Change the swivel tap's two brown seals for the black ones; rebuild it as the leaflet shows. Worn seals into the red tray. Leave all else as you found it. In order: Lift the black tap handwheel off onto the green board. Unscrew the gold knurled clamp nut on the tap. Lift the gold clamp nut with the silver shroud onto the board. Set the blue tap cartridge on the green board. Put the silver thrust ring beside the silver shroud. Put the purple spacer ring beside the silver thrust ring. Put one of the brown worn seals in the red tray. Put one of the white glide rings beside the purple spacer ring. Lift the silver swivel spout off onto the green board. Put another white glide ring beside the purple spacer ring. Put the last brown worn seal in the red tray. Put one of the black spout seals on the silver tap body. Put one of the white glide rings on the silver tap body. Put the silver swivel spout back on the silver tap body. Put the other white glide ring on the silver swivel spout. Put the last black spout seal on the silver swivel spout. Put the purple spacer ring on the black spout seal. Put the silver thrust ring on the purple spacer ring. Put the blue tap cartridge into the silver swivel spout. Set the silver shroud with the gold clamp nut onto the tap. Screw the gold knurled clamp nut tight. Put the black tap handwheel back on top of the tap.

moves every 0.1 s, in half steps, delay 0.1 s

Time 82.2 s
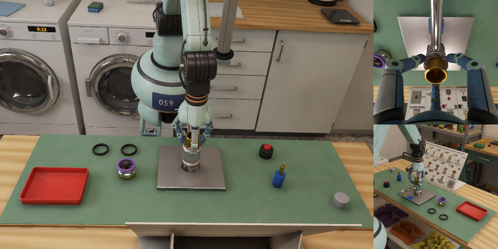C538 R514665432500600500587500451048t500468646i528516647m472516647e504540493

R500450500
R496440501500502500500
R490440499500504500500
R471454492502506501500
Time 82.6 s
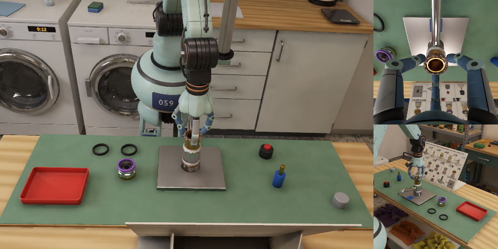C538 R514655432500600500587500450048t500468646i528516646m472516647e503537498

R440476484502508501500
R417496478500512500500
R405512477500514500500
R401520475499514502500
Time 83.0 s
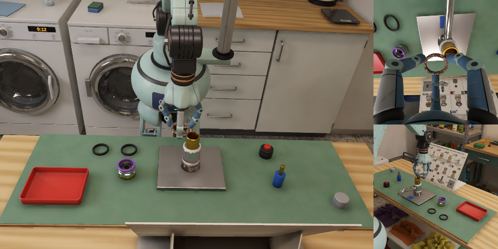C538 R502649429500600500583500445048t500468646i528516646m472516647e499535500

R401524475499514502500
R399524475499514502500
R400524477499512502500
R400526477499514502500
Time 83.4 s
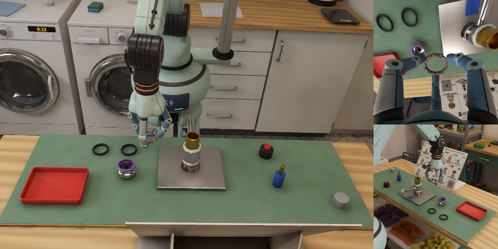C538 R480654424500600500577500436048t500468646i528516646m472516647e491540493

R401526475500514500500
R401524475500514500500
R399524475499514502500
R398524477499514502500
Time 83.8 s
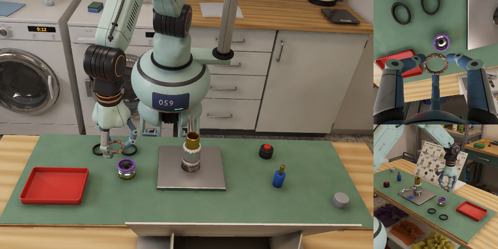C538 R458659419501600501570500429048t500468646i528516646m472516647e481547486

R401524475499514502500
R401526475499514502500
R399526475499514502500
R403528476497514501500
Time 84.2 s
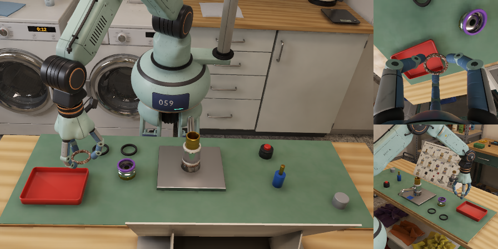C538 R435665414501600501562500421048t500468646i528516646m472516647e469557479

R406532477497514501500
R420534482499512502500
R441536487499508502500
R465532490499506502500
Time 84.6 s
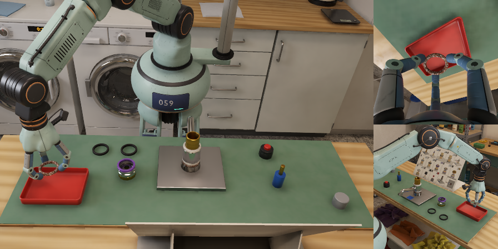C538 R415671409501600501554500416048t500468646i528516646m472516647e458571474

R483524494499504502500
R494516498
R498510499497502501500
R500508500
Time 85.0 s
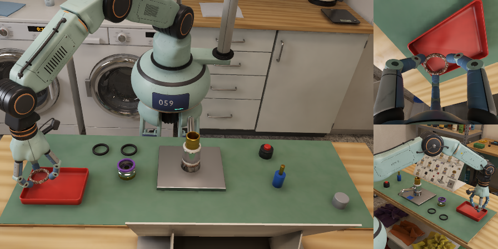C538 R410677408500600501551500414048t500468646i528516646m472516647e454578473

hold
hold
hold
R497510501
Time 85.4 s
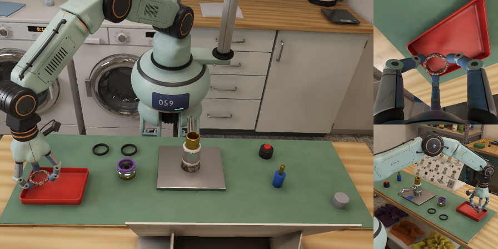C538 R410678408500600500550500414048t500468646i528516646m472516647e454577473

R496520505
R497528503
R499530502
R500524500
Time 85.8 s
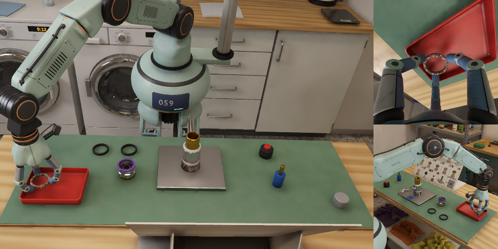C538 R409683408500600500550500414048t500468646i528516646m472516647e454579472

R500516500
R500508500
hold
hold
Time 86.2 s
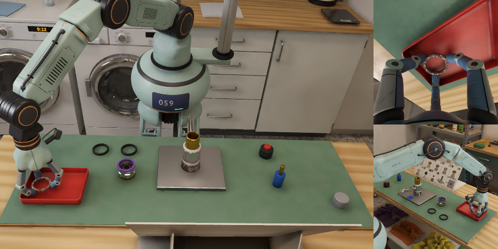C538 R409686408500600500550500414048t500468646i528516646m472516647e453581471

Rt500504499i495497498m506497498
Rt500501500i498499500m502499500
Rt500499500i501501500m499501500
Rt500497500i503502500m497502500
Rt500496500i503502500m497502500
hold
Rm498501500
hold
